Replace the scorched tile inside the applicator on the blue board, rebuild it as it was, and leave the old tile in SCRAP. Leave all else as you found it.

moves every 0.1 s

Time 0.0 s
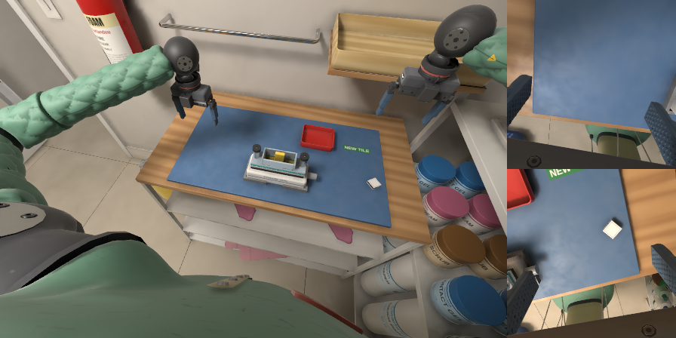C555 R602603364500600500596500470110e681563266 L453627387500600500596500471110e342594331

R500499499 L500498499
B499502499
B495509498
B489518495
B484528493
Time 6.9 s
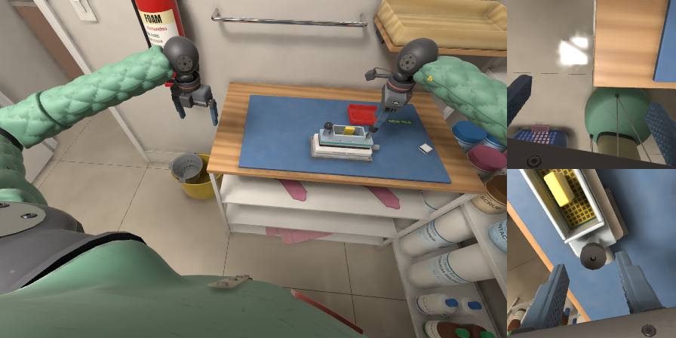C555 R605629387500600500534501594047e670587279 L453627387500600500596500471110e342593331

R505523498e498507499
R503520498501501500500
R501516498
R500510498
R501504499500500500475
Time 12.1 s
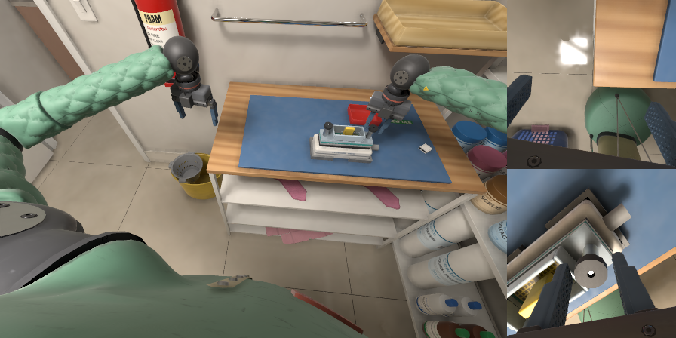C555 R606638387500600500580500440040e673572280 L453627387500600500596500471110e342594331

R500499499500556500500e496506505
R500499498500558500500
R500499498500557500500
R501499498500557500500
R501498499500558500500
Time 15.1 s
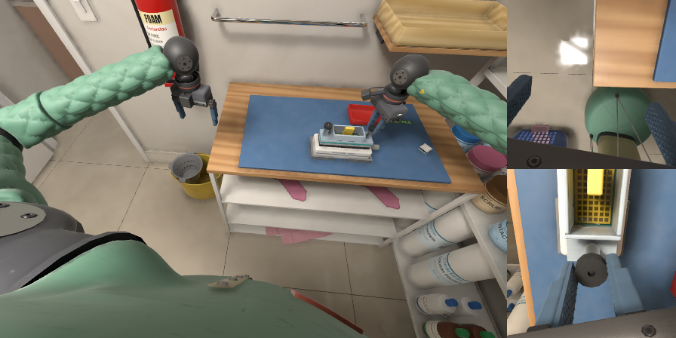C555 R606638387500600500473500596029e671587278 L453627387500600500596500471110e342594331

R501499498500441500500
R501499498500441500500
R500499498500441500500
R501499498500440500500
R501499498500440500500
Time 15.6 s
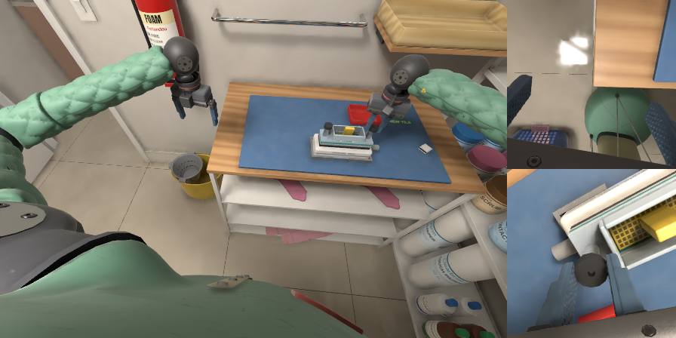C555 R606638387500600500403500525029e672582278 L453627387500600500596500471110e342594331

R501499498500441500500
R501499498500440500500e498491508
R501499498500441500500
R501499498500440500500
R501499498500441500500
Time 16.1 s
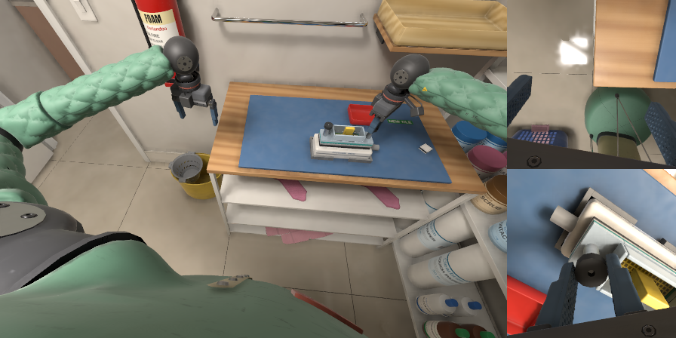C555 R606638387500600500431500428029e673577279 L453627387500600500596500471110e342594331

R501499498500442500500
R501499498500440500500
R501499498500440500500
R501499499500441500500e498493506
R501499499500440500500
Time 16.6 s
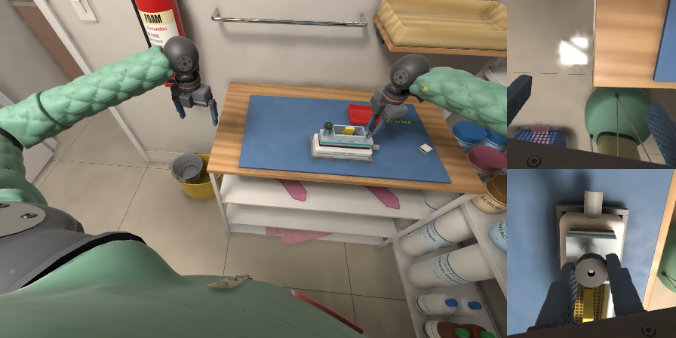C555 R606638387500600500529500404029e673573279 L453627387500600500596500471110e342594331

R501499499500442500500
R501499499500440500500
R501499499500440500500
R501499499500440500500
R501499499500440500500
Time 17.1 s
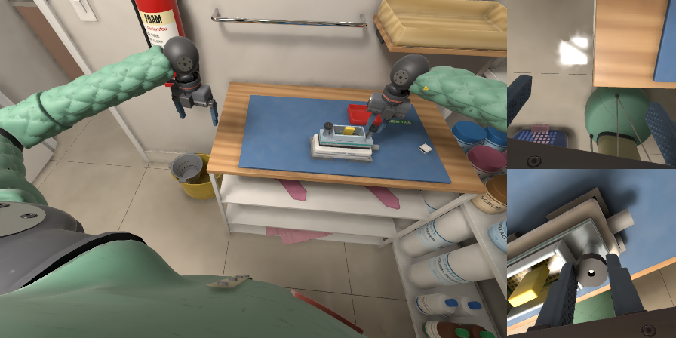C555 R606638387500600500594500466029e674571280 L453627387500600500596500471110e342594331

R501499499500441500500e497494507
R501499499500458500500
R501499499500479500500
hold
hold
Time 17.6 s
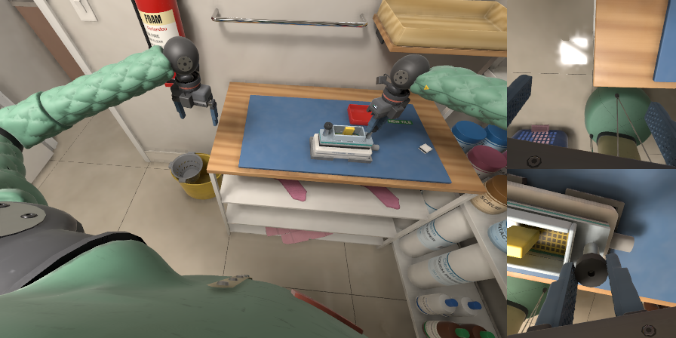C555 R606638387500600500594500535029e674568280 L453627387500600500596500471110e342594331

R501499499500500500511
hold
hold
hold
R500499499500501500500
R500498498500517500500
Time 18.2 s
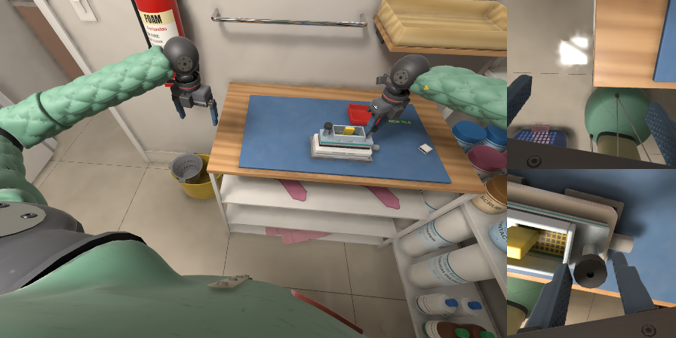C555 R606638387500600500594500535040e674568280 L453627387500600500596500471110e342594330

R500498498500538500500
R500499498500552500500
R500499499500557500500
R501499499500558500500
R501499499500557500500e496506505
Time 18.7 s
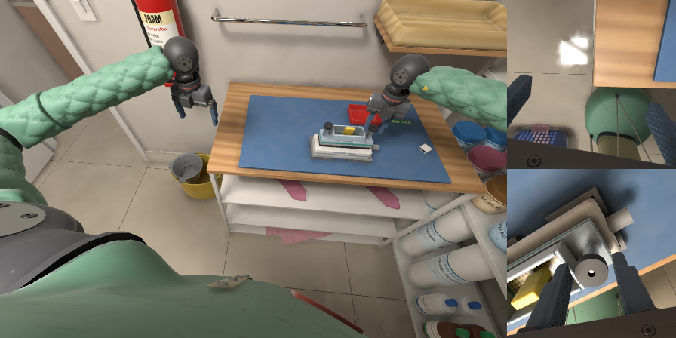C555 R606638387500600500588500452040e673572280 L453627387500600500596500471110e342594331

R501499499500557500500
R500498499501557500500
R500499498501557500500
R500499498500558500500
R501499499500558500500
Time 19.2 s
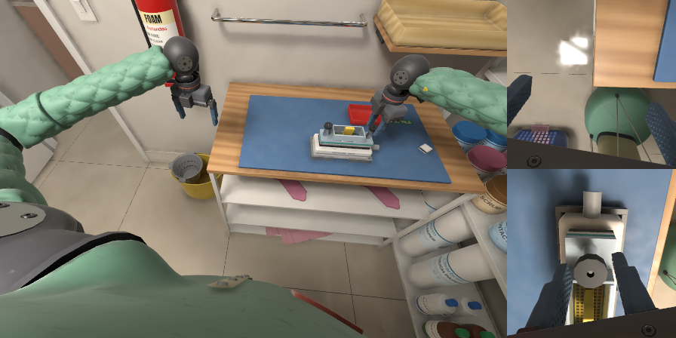C555 R606638387500600500506500400040e673574279 L453627387500600500596500471110e342594331

R501499499500557500500e496506505
R501499498500557500500
R501498499500557500500
R500499499500558500500
R500499499500558500500
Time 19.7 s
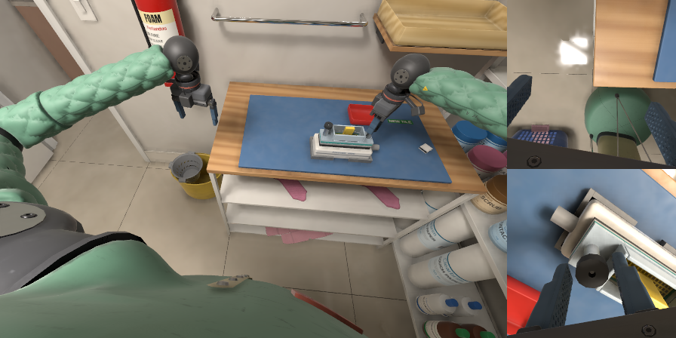C555 R606638387500600500418500442040e673577279 L453626387500600500596500471110e342593331

R500499498500558500500
R501499498500557500500
R501499499500556499500
R501498499500558499500e495508504
R500499499500557500500
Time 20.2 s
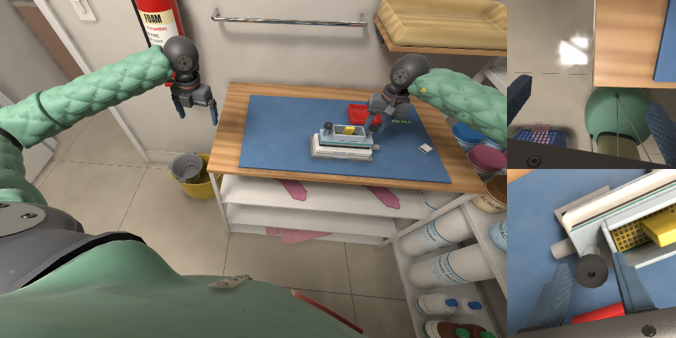C555 R606638387500600500408500538040e672582278 L453627387500600500596500471110e342593331

R501498499500558500500
R501500498500557500500
R501499498500558500500
R500499499500552500500e495508504
R500499499500544500500
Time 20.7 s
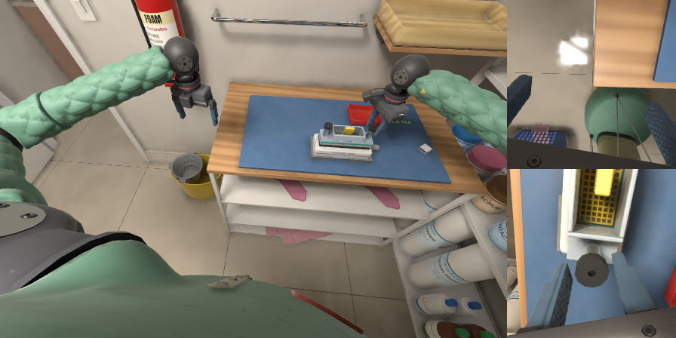C555 R606638387500600500475500597040e671587278 L453627387500600500596500471110e342594330

R501499499500532500500
R501499498500521500500
R500498499500510500481
R500498499
hold
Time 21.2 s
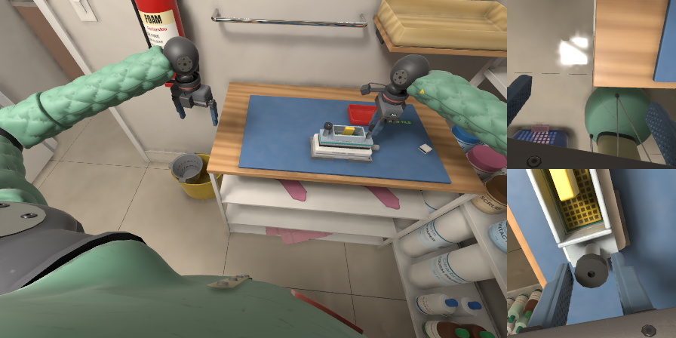C555 R606638387500600500517500599029e670588278 L453627387500600500596500471110e342594331

hold
hold
hold
R501498499500488500490
R501498499500466500500
R501498499501449500500
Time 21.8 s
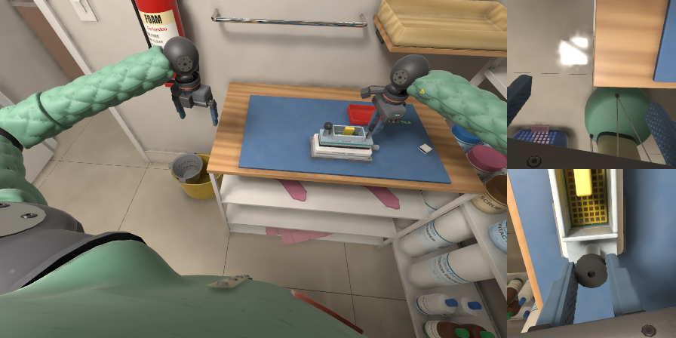C555 R606638387500600500486500599028e671587278 L453627387500600500596500471110e342594331

R501498499500442500500
R501498498500442500500
R501498498500442500500
R501498499500440500500e500490506
R501498498500440500500
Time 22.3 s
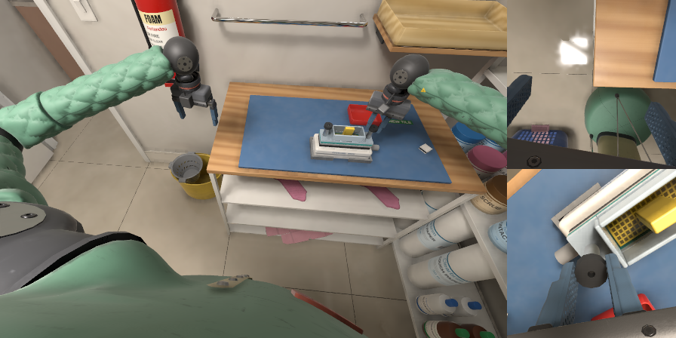C555 R606638387500600500408500538028e672582278 L453627387500600500596500471110e342593331

R501498498500442500500
R501498499500441500500
R501498499500442500500
R501498499500442501500
R501498499500442501500e499492505
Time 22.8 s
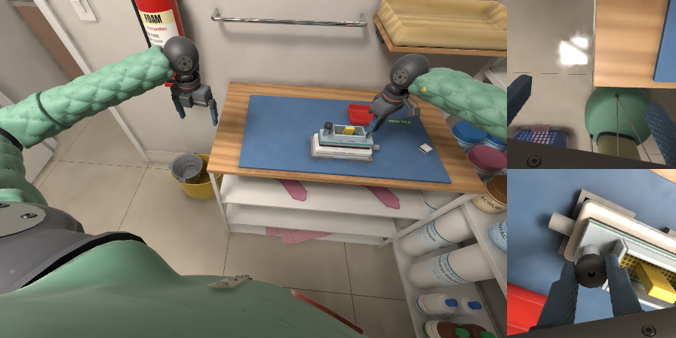C555 R606638387501600500420500440027e672578279 L453627387500600500596500471110e342593331

R501498499500441501500
R501498499500441501500
R501498499500441501500
R501498499500442501500
R501498498500440501500
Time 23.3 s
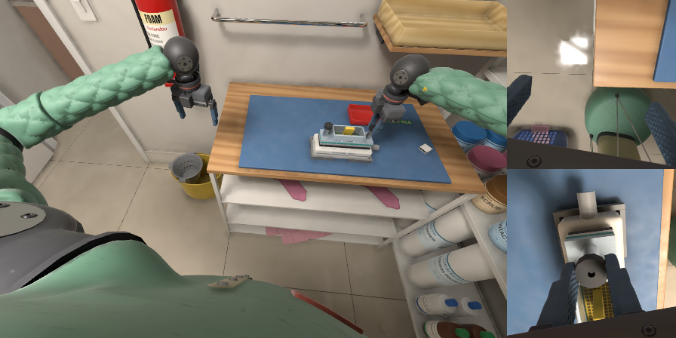C555 R606638387500600500511500401027e673575279 L453627387500600500596500471110e342594331

R501498499500441500500
R501498499500441500500e498494506
R501498499500441500500
R501498499500442500500
R501498499500441500500
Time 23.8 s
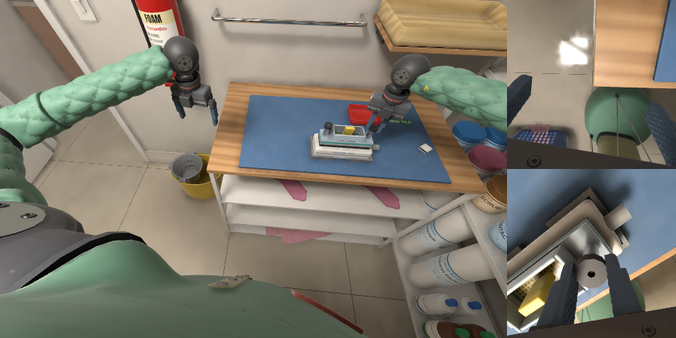C555 R606638387500600500591500459027e674571280 L453627387500600500596500471110e342594331

R501498499500442500500
R501498499500440500500e497493507
R501498499500450500500
R501498499500471500500
hold
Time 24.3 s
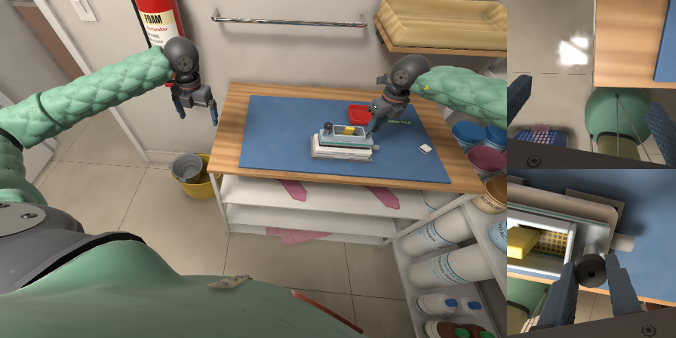C555 R606638387500600500594500535027e674568280 L453627387500600500596500471110e342594331

hold
R501498499500501500513
hold
hold
R500499498500500500500
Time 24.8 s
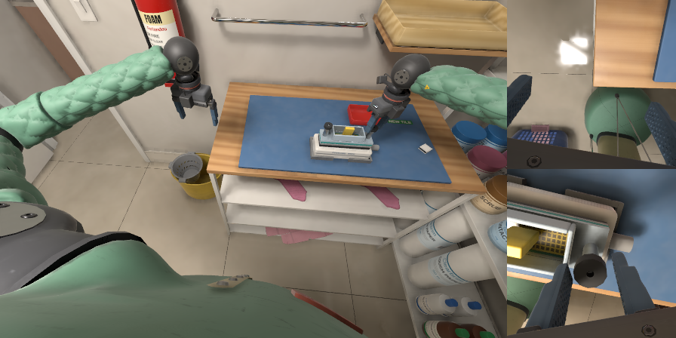C555 R606638387500600500594500535040e674568280 L453627387500600500596500471110e342594331

R500499498500501500500
R500499498500518500500
R500499499500540500500
R500499499500554500500
R501499499500557500500
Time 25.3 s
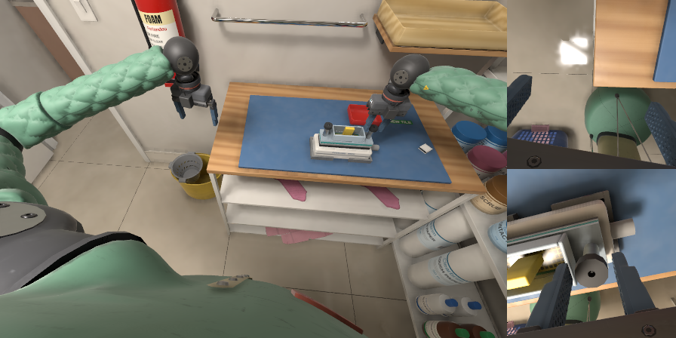C555 R606638387500600500598500480040e674570280 L453627387500600500596500471110e342594330

R501499499500557500500
R501499498500558500500e496506505
R500498499500558500500
R500498499500558500500
R500499498500558500500
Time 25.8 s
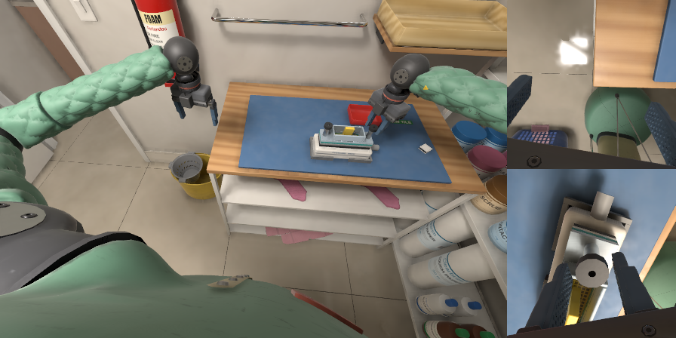C555 R606638387500600500543500410040e673573280 L453627387500600500596500471110e342594330

R501499498500557500500
R501499499500557500500
R501499499500558500500e496508504
R500499498500558500500
R501498499500558499500
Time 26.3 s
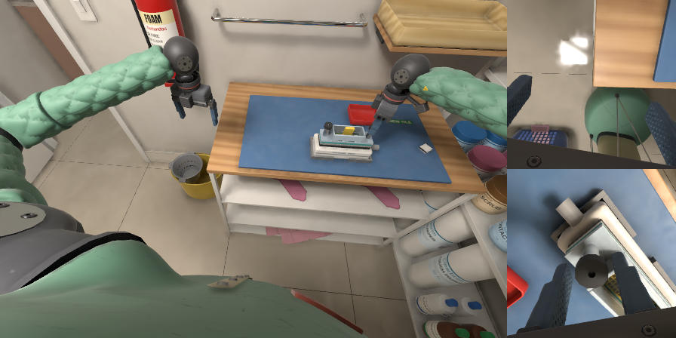C555 R606638387500600500437500422040e673576279 L453627387500600500596500471110e342594330

R500499499500558499500
R500499499501557500500
R501499498501558500500e496508503
R501499498500558500500
R501498499500557500500
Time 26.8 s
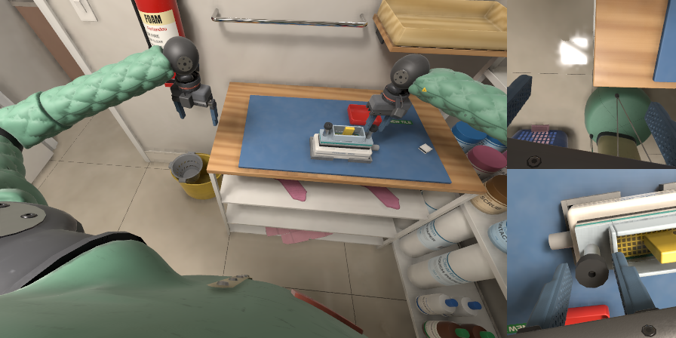C555 R606638387500600500401500512040e672580279 L453627387500600500596500471110e342594331

R500499499500557500500
R501499499500557500500
R501499499500558500500
R501499498500557500500e496508503
R500499498500557500500
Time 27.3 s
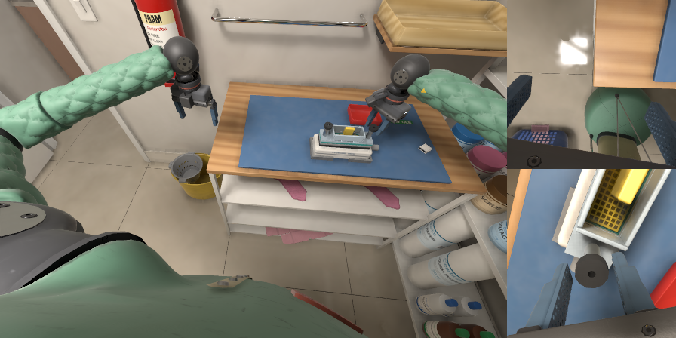C555 R606638387500600500458500591040e671585278 L453627387500600500596500471110e342593330

R500498499500551500500
R500499499500543500500
R501499499500531500500
R501499498500520500481
R501498499500509500500
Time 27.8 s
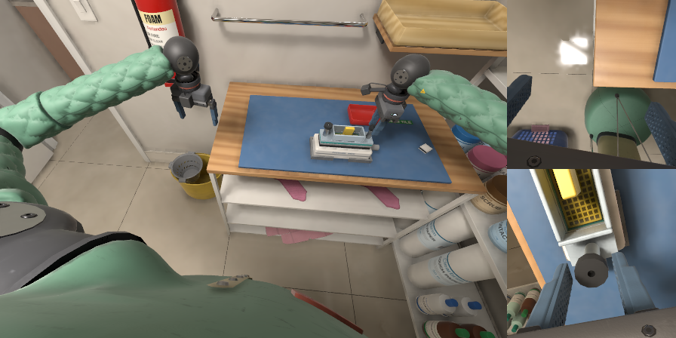C555 R606638387500600500516500599039e671588277 L453627387500600500596500471110e342593331

R500498499500503500500
hold
hold
R500499499500485500500
R500499499500463500490
R500499499500447500500
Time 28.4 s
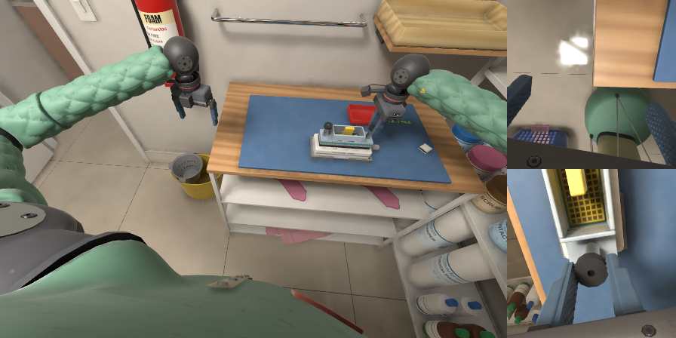C555 R606638387500600500503500600029e671587278 L453627387500600500596500471110e342594331

R500499498500442500500
R500499498500441500500e500490506
R500499498500442500500
R500499498500441500500
R500499498500441500500
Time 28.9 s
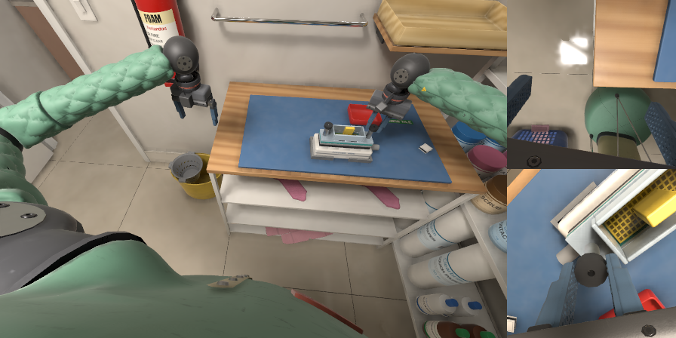C555 R606637387500600500411500546029e672581278 L453626387500600500596500471110e342593331

R500499498500442500500
R501499498500441500500
R501499498500440500500
R501499498500442500500e499492505
R501499498500441500500
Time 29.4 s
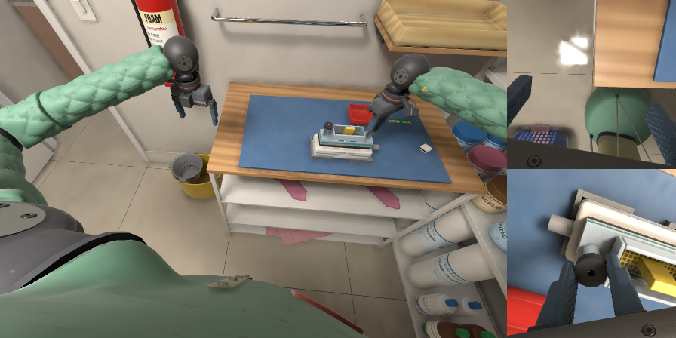C555 R606637387500600500415500447029e673578279 L453627387500600500596500471110e342593331

R501499498500441500500
R501499498500442500500
R501499498500442500500
R501499498500441500500
R502499498500440500500
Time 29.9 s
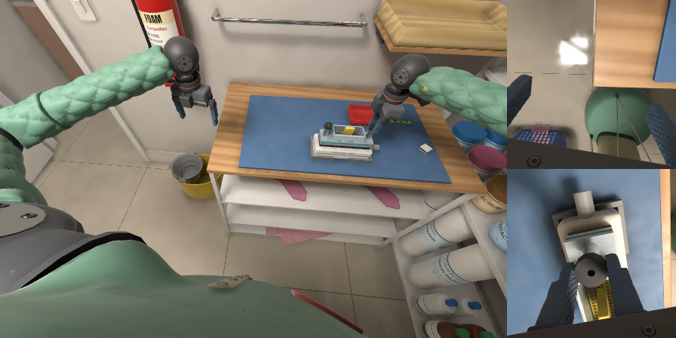C555 R606638387500600500503500400029e673574279 L453627387500600500596500471110e342594331

R502499499500441500500e498493506
R502499499500441500500
R502499499500440500500
R501499499500441500500
R501499499500441500500
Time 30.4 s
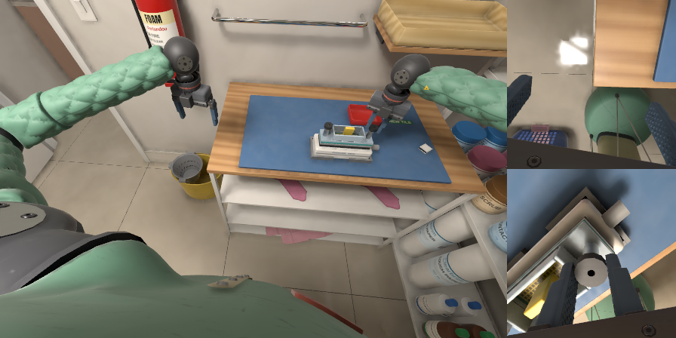C555 R606638387500600500588500452029e674571280 L453627387500600500596500471110e342594331

R501499499500442500500
R501499499500442500500
R501499499500451500500e497495507
R501499499500473500500
hold
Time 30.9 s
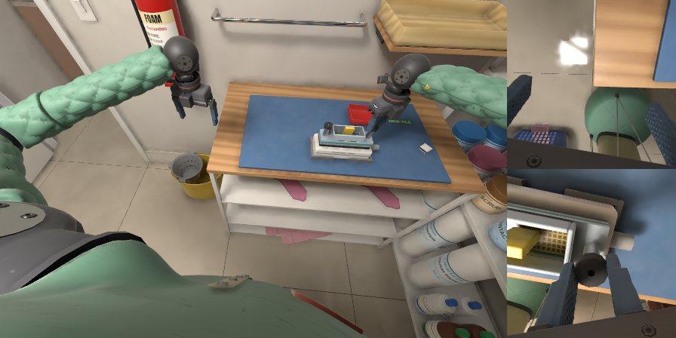C555 R606637387500600500594500534029e674568280 L453626387500600500596500471110e342594331

hold
R501499499500500500500
hold
R501499499500500500512
hold
hold
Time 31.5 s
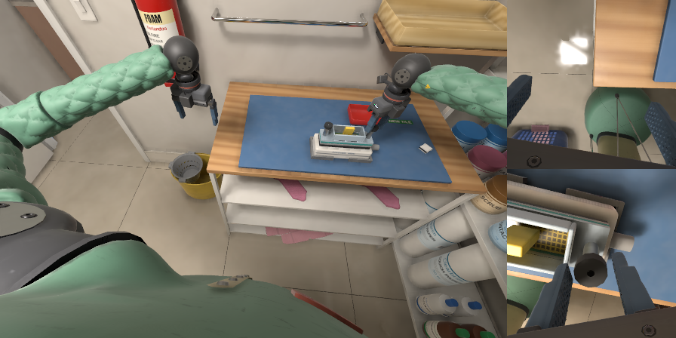C555 R606637387500600500594500535041e674568280 L453626387500600500596500471110e342593331

hold
R500498499500510499500
R500498499500532499500
R500499499500549500500
R500499498500556500500
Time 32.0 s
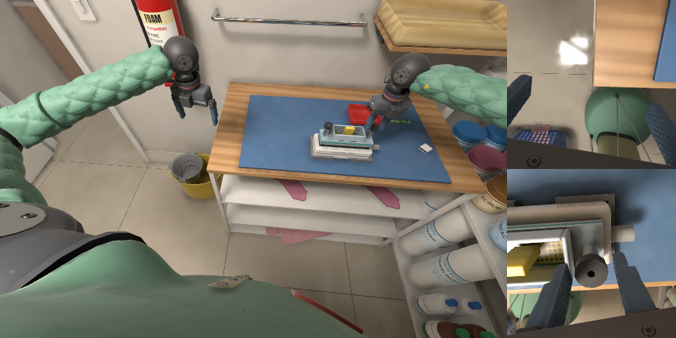C555 R606637387500600500600500497041e674569280 L453626387500600500596500471110e342593331

R501499499501556500500
R501499499501558500500
R501499498500558500500e496505505
R500498498500557500500
R500498499500557500500
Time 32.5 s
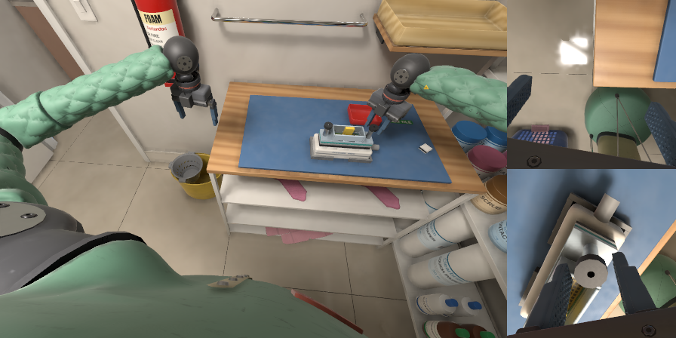C555 R606637387500600500550500414041e673572280 L453627387500600500596500471110e342593331

R500499499500557500500
R501499499500558500500
R501499499500558500500
R501499498501558500500
R500499498501558500500
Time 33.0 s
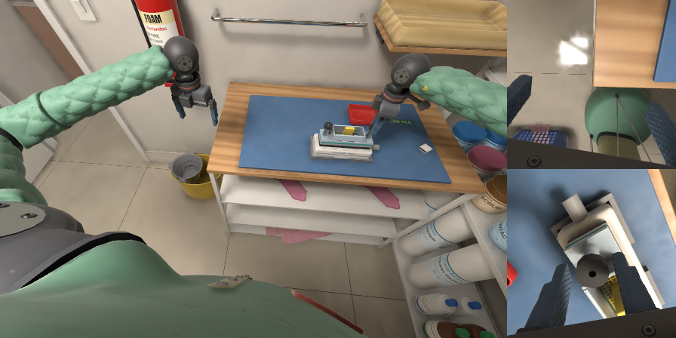C555 R606637387500600500453500412041e673576279 L453627387500600500596500471110e342593330

R500499498500557500500e496507504
R500498499500558500500
R501498499500557500500
R501499499500557500500
R501500499500557500500
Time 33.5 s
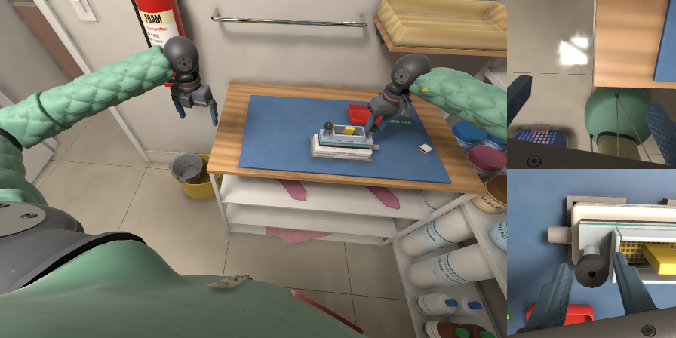C555 R606638387500600500400500494041e672580278 L453627387500600500596500471110e342594331

R500499499500557500500
R500499498500557500500
R501498498500557500500e496508503
R501499499500556500500
R501499499500557500500
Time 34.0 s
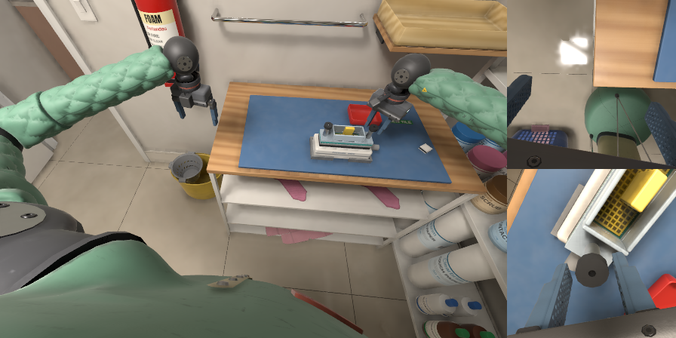C555 R606637387500600500442500582041e672584278 L453627387500600500596500471110e342594331

R500499499500554500500
R501499499500547500500
R501499499500536500500
R501499498500523500500
R500498498500512500481
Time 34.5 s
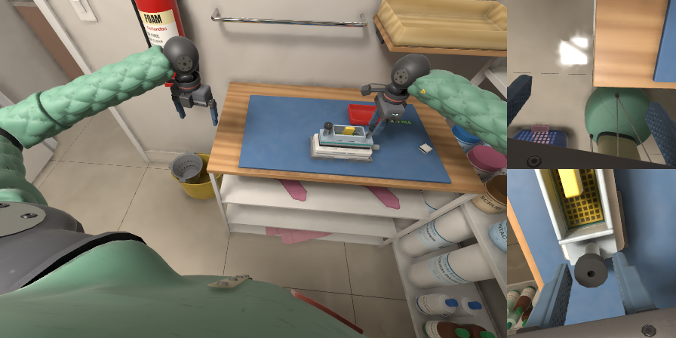C555 R606638387500600500512500599041e671588277 L453627387500600500596500471110e342593331

R500498498500506500500
R500499499
R501499499500500500500
hold
hold
R500499499500493500500
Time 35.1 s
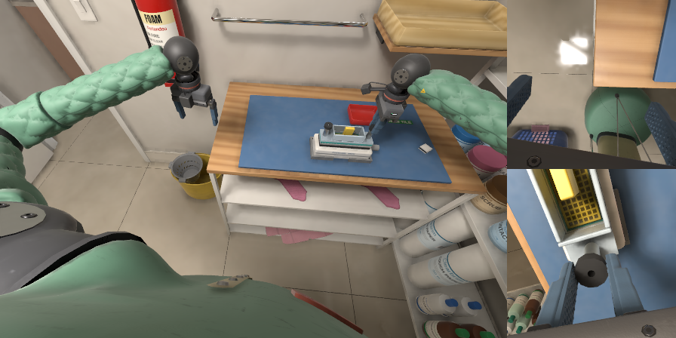C555 R606637387500600500517500599029e670588277 L453627387500600500596500471110e342594331

R500499499500472500490e498494507
R500499499500453500500
R500499499500444500500
R501499499500442500500
R501499499500441500500
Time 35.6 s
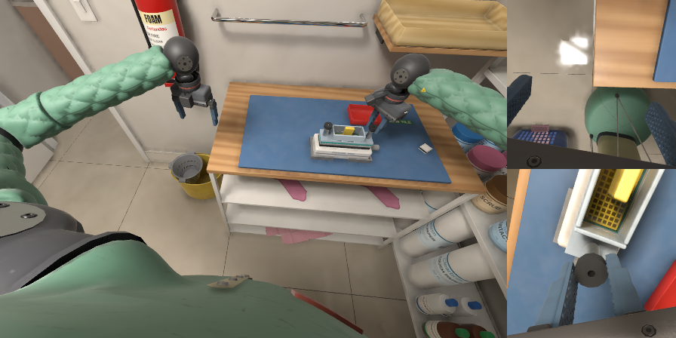C555 R606637387500600500444500583029e671584278 L453627387500600500596500471110e342594331

R501499499500442500500
R501499499500443500500
R501499499500442500500e499491506
R501499499500442500500
R501499499500442500500
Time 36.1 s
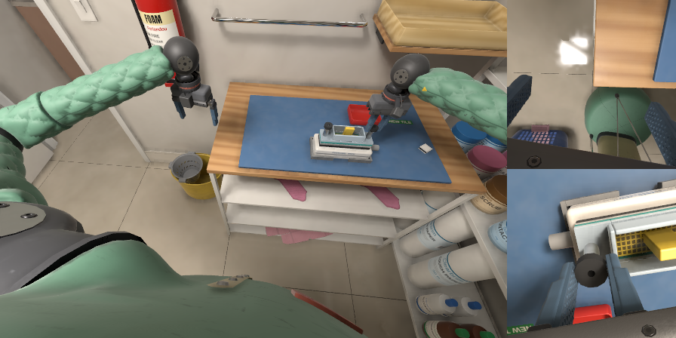C555 R606638387500600500400500495029e672579279 L453627387500600500596500471110e342594331

R501499499500442500500
R501499499500441500500
R501499499500442500500
R501499499500441501500
R501499499500441501500e498492507
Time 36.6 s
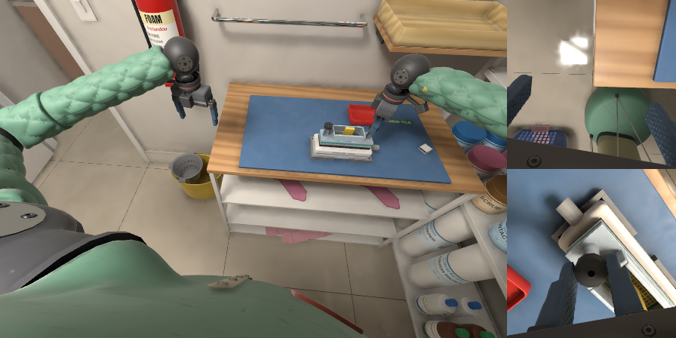C555 R606637387500600500453500412029e673576279 L453627387500600500596500471110e342594331

R501499499500441500500
R501499499500442500500
R501499499500441500500
R501499499500441500500
R501499499500442500500
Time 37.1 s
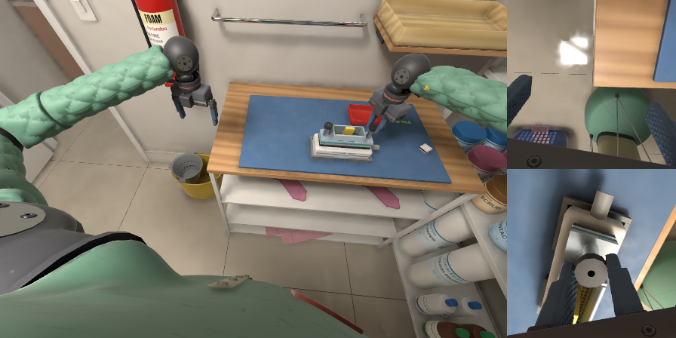C555 R606637387500600500551500414029e674572280 L453627387500600500596500471110e342594331

R501499499500441500500
R501499499500441500500e497494507
R501499499500441500500
R501497499500449500500
R501494499500469500500
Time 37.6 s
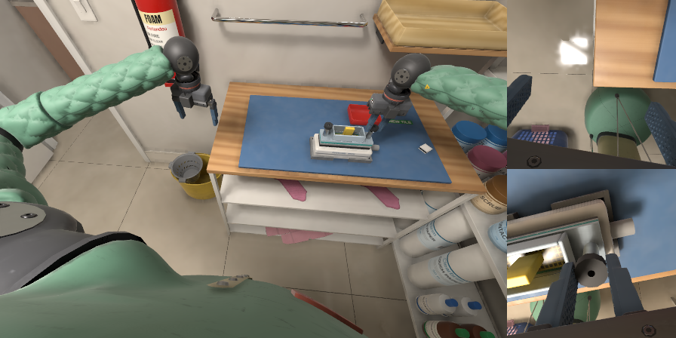C555 R606637387500600500600500497029e674569280 L453627387500600500596500471110e342594331

R500490499
R500488499
R500489499
R501493499
hold
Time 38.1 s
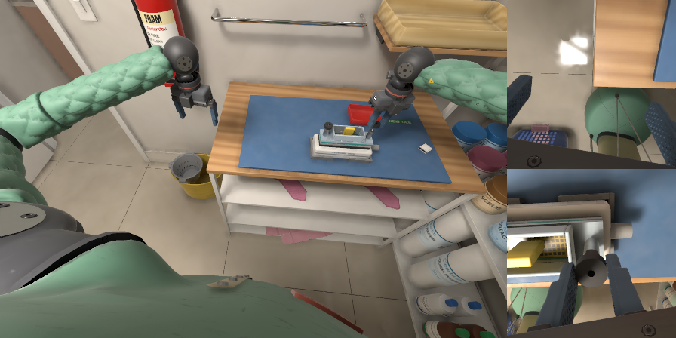C555 R606633387500600500600500508029e674567280 L453627387500600500596500471110e342593331

hold
R495495497501504500500
R488492494501511500500
R476489490500521500500
R465490486500530500500
